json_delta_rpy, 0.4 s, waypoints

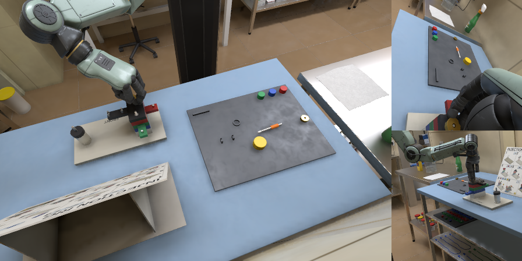R 571 -51 135, 0 0 -100, 5 100 0, 16, tips 20 38 149, 31 74 150, 8 73 150, -14 49 76. Base. Camera 936 246 600, -51 -14 -85, -20 98 -4

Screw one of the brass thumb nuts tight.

{"arm": {"position": {"x": -0.5, "y": 1.2, "z": -0.5}, "rotation": {"roll": -0.1, "pitch": 0.3, "yaw": -28.4}, "grip": 0.00, "thumb": {"thumb_x": 0.8, "thumb_y": 13.9, "thumb_z": -4.0}, "index": {"index_x": -1.7, "index_y": -8.6, "index_z": -2.1}, "middle": {"middle_x": -0.6, "middle_y": -5.2, "middle_z": -2.0}, "ring": {"ring_x": 0.0, "ring_y": 0.5, "ring_z": -4.6}}}
